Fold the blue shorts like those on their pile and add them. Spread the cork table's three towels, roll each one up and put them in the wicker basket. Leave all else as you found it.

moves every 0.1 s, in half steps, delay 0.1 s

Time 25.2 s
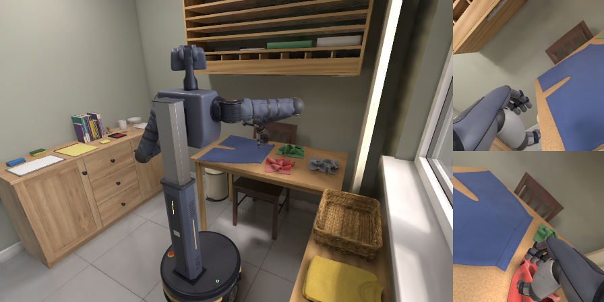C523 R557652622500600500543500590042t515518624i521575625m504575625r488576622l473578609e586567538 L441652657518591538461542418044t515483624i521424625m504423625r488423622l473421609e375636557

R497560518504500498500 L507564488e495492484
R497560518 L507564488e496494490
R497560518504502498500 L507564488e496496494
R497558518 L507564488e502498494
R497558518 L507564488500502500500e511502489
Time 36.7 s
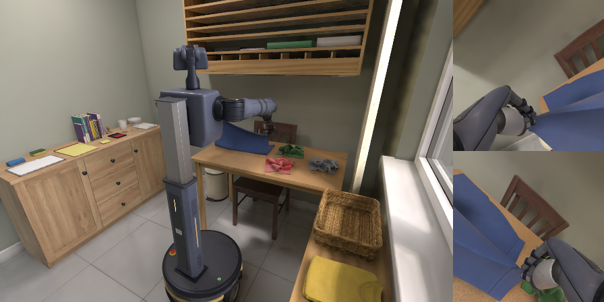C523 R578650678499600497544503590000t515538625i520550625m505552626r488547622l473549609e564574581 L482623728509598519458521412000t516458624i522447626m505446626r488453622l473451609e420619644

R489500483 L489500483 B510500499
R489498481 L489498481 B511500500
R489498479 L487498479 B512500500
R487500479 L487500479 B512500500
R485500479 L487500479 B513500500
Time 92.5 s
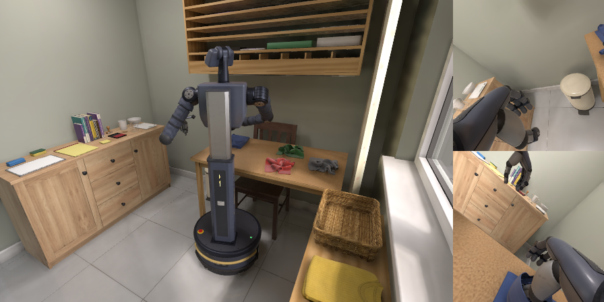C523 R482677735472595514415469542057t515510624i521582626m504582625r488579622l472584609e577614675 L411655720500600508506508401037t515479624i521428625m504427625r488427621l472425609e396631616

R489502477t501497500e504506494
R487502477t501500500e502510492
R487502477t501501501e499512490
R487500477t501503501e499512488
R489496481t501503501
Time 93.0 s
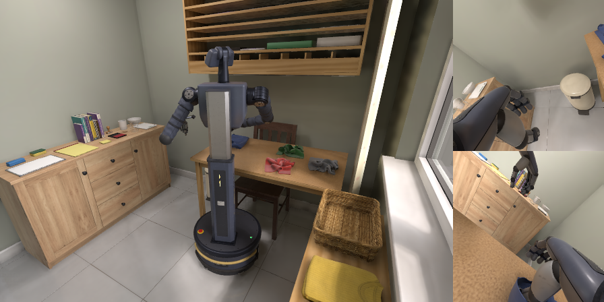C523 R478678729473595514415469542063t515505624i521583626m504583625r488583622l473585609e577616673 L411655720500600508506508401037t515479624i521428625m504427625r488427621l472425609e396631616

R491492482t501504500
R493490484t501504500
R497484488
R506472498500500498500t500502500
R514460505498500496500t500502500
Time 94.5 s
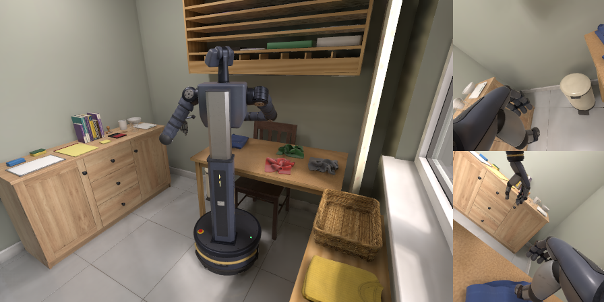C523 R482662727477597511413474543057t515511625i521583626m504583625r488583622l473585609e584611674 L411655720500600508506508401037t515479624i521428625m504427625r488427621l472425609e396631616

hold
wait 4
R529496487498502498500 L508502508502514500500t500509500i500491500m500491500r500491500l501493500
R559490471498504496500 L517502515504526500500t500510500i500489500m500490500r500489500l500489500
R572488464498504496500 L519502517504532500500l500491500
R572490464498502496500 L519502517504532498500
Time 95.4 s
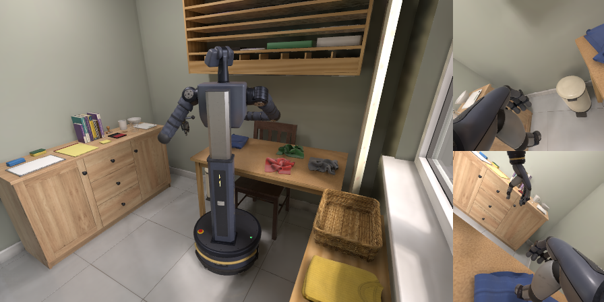C523 R490660723479597511414476544057t515511625i521583626m504583625r488583622l473585609e590611671 L413656722501599510494510401053t515487624i521419625m504419625r488418621l473416609e393629617

R570490466496502494500e563478469 L519504517504532498500
R568490467496504494500e560474467 L519504517504532498500t500501500
R570490466498504496500 L519504519504532498500
R570490466498504496500 L519504519504532498500
R570488466496504494500 L521504517504534500500
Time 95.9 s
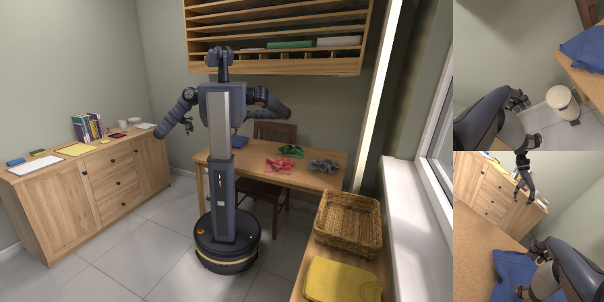C523 R510658713483598510414481548057t515510625i521583626m504583625r488583622l473585609e607605661 L418657728506599512464514408057t515489624i521417625m504417625r488416621l473414609e385623623

R570488466496504494500 L519504517504534500500
R570490468496504494500 L517502519506532498500
R568492469 L521504517504530496500
R561494477498502496500 L531508516504530496500
R555498485496504494500 L541512518504530494500
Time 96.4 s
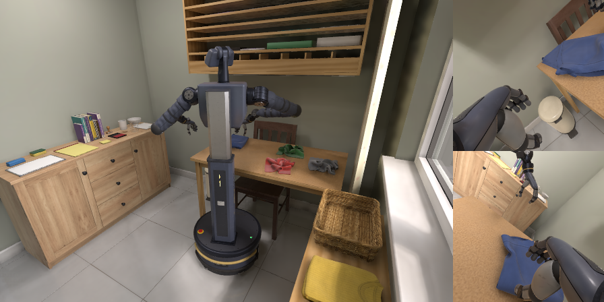C523 R529655704488599508415486551057t515510625i521583626m504583625r488583622l473585609e620598648 L424658732511598513438517424057t515489624i521417625m504417625r488416621l473414609e379618632

R552500489496504494500 L547514520504530492500
R550500489496502496500 L547516520504532492500
R550500489496502496500 L547516518504532492500
R552500489498504496500 L549514518506530492500
R552500489498504494500 L549514518506530494500
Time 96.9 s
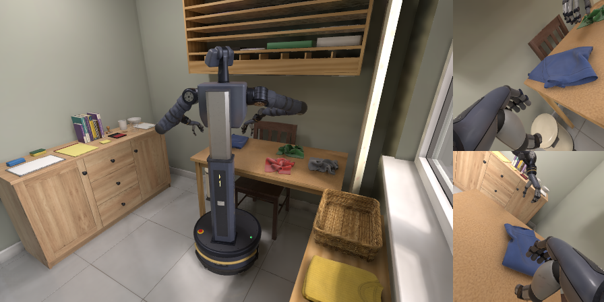C523 R543655701492600505416491554057t515510625i521583626m504583625r488583622l473585609e627591639 L437662737522597512420525446057t515489624i521417625m504417625r488416621l473414609e382621644

R552500489496502494500 L547514518504530494500
R550500489496502496500 L547514520504530492500
R550500489498504496500 L547514520504530492500
R552500489498504496500 L547514518504530494500
R552500489496504496500 L547514518504530494500
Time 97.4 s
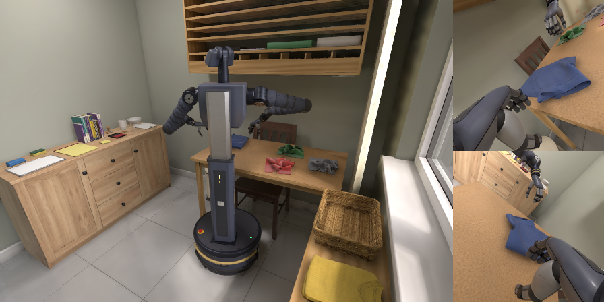C523 R557655698497600503418496557057t515510625i521583626m504583625r488583622l473585609e631586630 L451666743531595508410532472057t515489624i521417625m504417625r488416621l473414609e392626658

R552500489496504494500 L549514520504530492500
R548500492 L545514518504528494500
R530500494 L529508511502518496500
hold
R498498500500500498500
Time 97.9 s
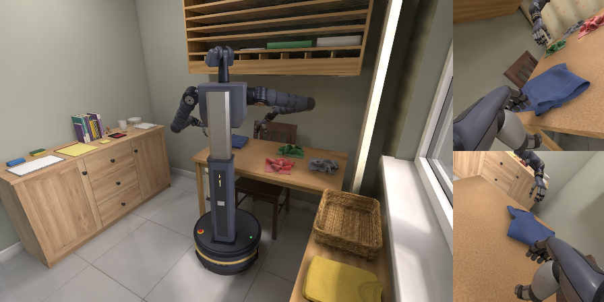C523 R568655696499600501419499559057t515510625i521583626m504583625r488583622l473585609e633581623 L462669746538593503408538493057t515489624i521417625m504417625r488416621l473414609e403628671

R498498500
hold
hold
hold
hold
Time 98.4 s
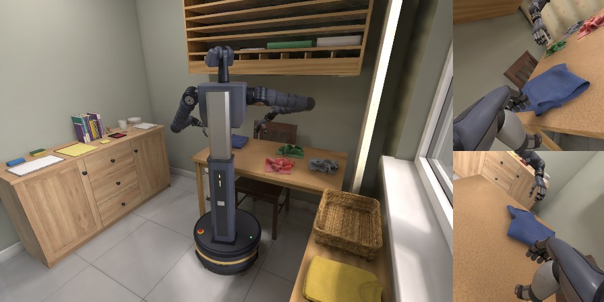C523 R568655696500600500419500559057t515510625i521583626m504583625r488583622l473585609e633581623 L461669746538593503408538493057t515489624i521417625m504417625r488416621l473414609e403628671

Re502498504 Le498504500
Re502500502 Le496510500
Re502508498 L500498500e494514500
Re502514496 Le492516500
R500498500e502518496 Le492520500
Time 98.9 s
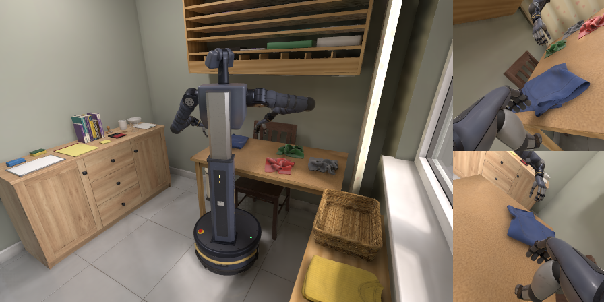C523 R568655696500600500419500559057t515510625i521583626m504583625r488583622l473585609e634582623 L461669746537593503408538493057t515489624i521417625m504417625r488416621l473414609e402630671

Re502520494 Le492524502
Re502522494 Le490526503
Re502526494 Le490528504
Re502528494 Le490530504
Re502528494 Le490530504
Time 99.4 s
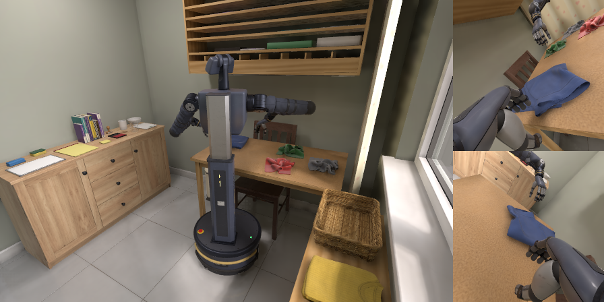C523 R568655696500600501419500559057t515510625i521583626m504583625r488583622l473585609e634588621 L461669746537593503408538493057t515489624i521417625m504417625r488416621l473414609e400636671

Re502528496 Le490530506
Re502530496 Le490530506
Re502530496 Le492530506
Re502530498 Le492530506
Re502530498 L500500500e492530508
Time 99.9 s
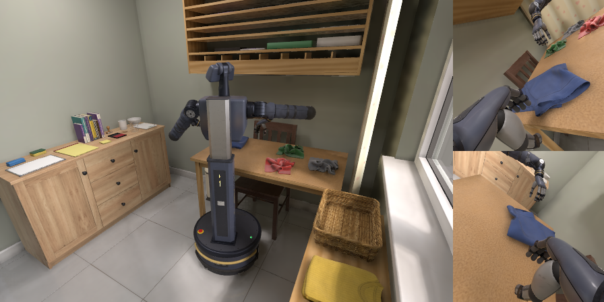C523 R568655696500600501419500559057t515510625i521583626m504583625r488583622l473585609e635596620 L461669746537593503408538493057t515489624i521417625m504417625r488416621l473414609e397644673

Re502532498 Le492530508
Re500532500 Le494530508
Re500530500 Le494526508
Re500524500 Le496520506
Re500518502 L500500500e496516506
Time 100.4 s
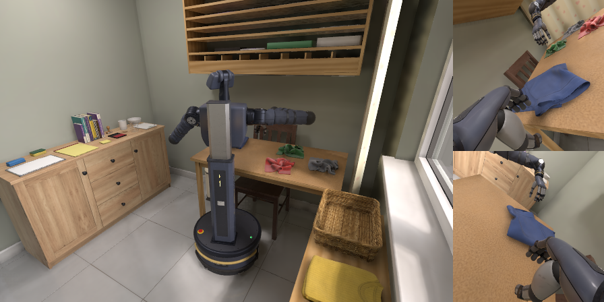C523 R568654696500600500419500559057t515510625i521583626m504583625r488583622l473585609e635604619 L461669746537593503408538493057t515489624i521417625m504417625r488416621l473414609e395652675

R500502500e500514502 L500502500e498514504
Re500512502 Le498512502
hold
hold
hold
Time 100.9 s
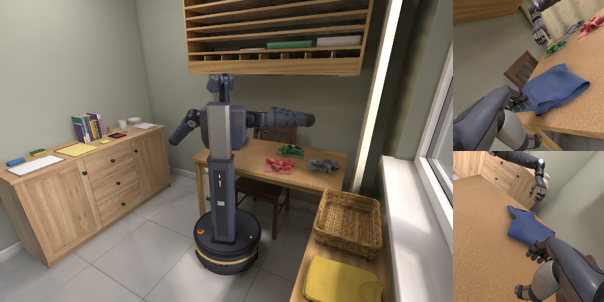C523 R568655696500600500419500559057t515510625i521583626m504583625r488583622l473585609e635608620 L461669746538593503408538493057t515489624i521417625m504417625r488416621l473414609e395656676

hold
L518512493500502496500
L535522486502504492500
L543524484502504492500
L543524486502502492500
L543524486501502490500
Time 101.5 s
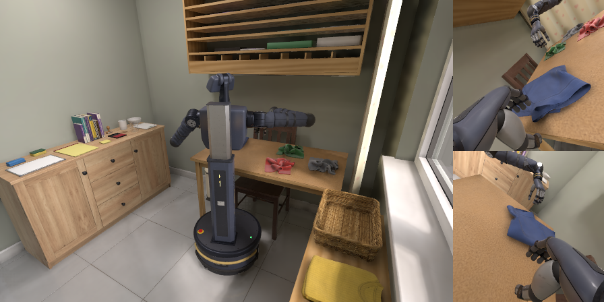C523 R568655696500600500419500559057t515510625i521583626m504583625r488583622l473585609e635607620 L467672744541591502409542495057t515489624i521417625m504417625r488416621l473414609e398659675

L541526484499504490500
L541524484499504490500
L539524486500504492500
L528520491
L514518497
